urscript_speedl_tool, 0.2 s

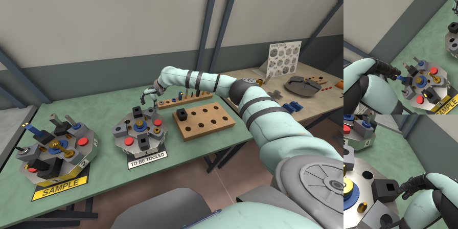R -112 421 453, -10 98 -18, -90 -1 44, 58, tips 13 4 105, 20 74 105, 5 75 105. L -391 158 42, 0 100 0, 33 0 -95, 81, tips 13 10 103, 18 -89 104, 3 -90 105. Base. Head -19 44. Camera 1433, 2 74 67, 100 -2 0

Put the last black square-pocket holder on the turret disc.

speedl(in_tool([0.000, 0.000, 0.000, 0.00, 0.00, 0.00]), a=5) # right
rq_move(72) # right
set_thumb([0.000, 0.000, 0.000]) # right
set_index([0.000, 0.000, 0.000]) # right
set_middle([0.000, 0.000, 0.000]) # right
speedl(in_tool([0.000, 0.000, 0.000, 0.00, 0.00, 0.00]), a=5) # left
rq_move(0) # left
set_thumb([0.000, 0.000, 0.000]) # left
set_index([0.000, 0.000, 0.000]) # left
set_middle([0.000, 0.000, 0.000]) # left
set_base([0.000, -0.002, 0.01])
set_head([0.00, 0.00])
